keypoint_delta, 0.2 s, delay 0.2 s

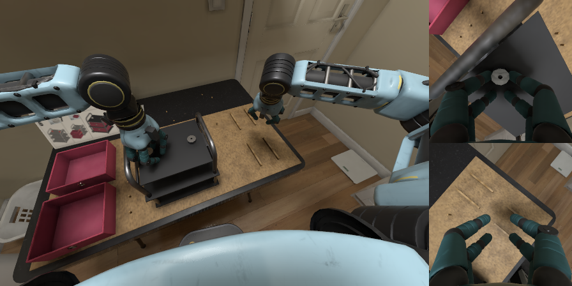R 185 376 389, 20 91 37, 87 0 -48, 30, tips 18 -23 131, 19 23 131, -19 23 131, -19 -23 131. L -175 355 213, 0 100 0, 33 0 94, 23, tips 19 19 131, 19 -20 131, -19 -14 129, -19 14 130. Base. Camera 583, 0 82 58, 100 0 0

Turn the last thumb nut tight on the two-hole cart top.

R499500500497500502505500498t500500500i500500500m500500500r500500500 L499500510474500512527501492t500506500i500495500m500495500r500505500 B500500500
